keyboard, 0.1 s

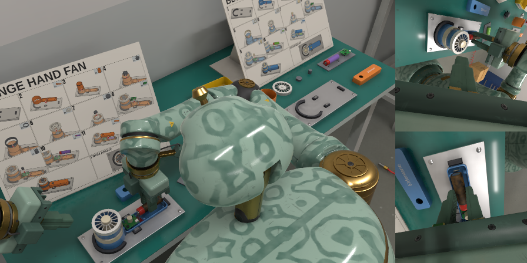R -108 798 582, 0 100 0, 64 0 -77, 17. L -251 691 462, 54 70 46, 54 -71 44, 0. Base. Camera 848, 0 70 71, 100 0 0

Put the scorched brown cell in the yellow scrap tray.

R> r8 s1 x17
